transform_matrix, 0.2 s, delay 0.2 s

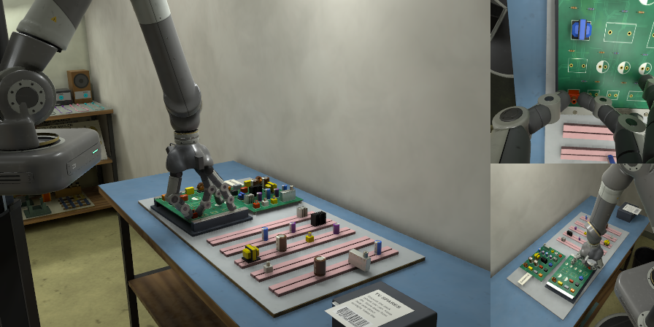R 371 169 865, 2 1 -100, 80 60 2, 8, tips 0 -15 174, 30 96 176, 0 17 177, -30 95 176. Base. Camera 580 -984 1301, -6 96 -27, 100 5 -3
matrix: -0.600 0.800 0.018 0.371 0.800 0.600 0.012 0.169 -0.001 0.021 -1.000 0.865; gripper: 0.008; thumb: 0.000 -0.015 0.174; index: 0.030 0.096 0.176; middle: 0.000 0.017 0.177; ring: -0.030 0.095 0.176
base: 0.000 0.000 0.000

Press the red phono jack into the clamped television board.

matrix: -0.599 0.800 0.020 0.371 0.800 0.599 0.013 0.168 -0.002 0.024 -1.000 0.865; gripper: 0.004; thumb: 0.000 -0.016 0.175; index: 0.030 0.095 0.176; middle: 0.000 0.018 0.177
